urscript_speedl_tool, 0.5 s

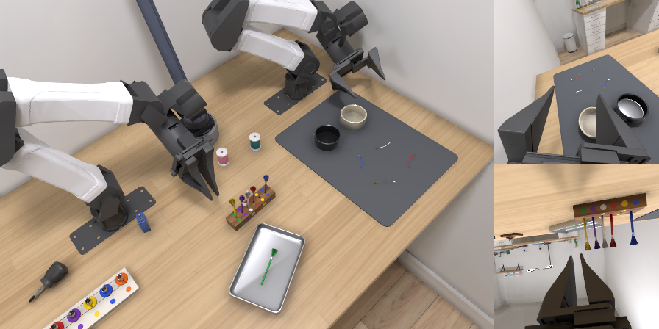R -125 663 427, 60 41 -69, 73 6 68, 14. L 237 631 693, 46 37 -80, -86 40 -31, 75. Camera 761, -6 80 60, 100 8 0

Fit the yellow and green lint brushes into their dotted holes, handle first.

speedl(in_tool([0.021, 0.024, 0.020, -0.04, 0.02, 0.02]), a=5) # right
rq_move(207) # right
speedl(in_tool([0.000, 0.000, 0.000, 0.00, 0.00, 0.00]), a=5) # left
rq_move(0) # left
